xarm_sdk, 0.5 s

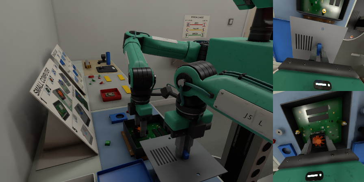R 541 -18 46, -1 0 -100, 2 100 0, 49. L 496 185 107, 0 0 -100, -100 1 0, 13. Base. Camera 735 456 430, -32 -86 -40, -94 34 1
right.set_servo_cartesian([540.9, -18.4, 46.4, 179.7, -0.4, 178.9])
right.set_gripper_position(377)
left.set_servo_cartesian([496.2, 184.6, 107.4, 180.0, -0.1, -90.8])
left.set_gripper_position(101)
base.move(0.0, 0.0, 0.0)

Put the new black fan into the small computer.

right.set_servo_cartesian([539.9, -18.4, 31.7, 179.7, -0.3, 178.9])
right.set_gripper_position(339)
left.set_servo_cartesian([496.2, 184.5, 108.0, 180.0, 0.0, -90.8])
left.set_gripper_position(0)
base.move(0.0, -0.1, 0.0)
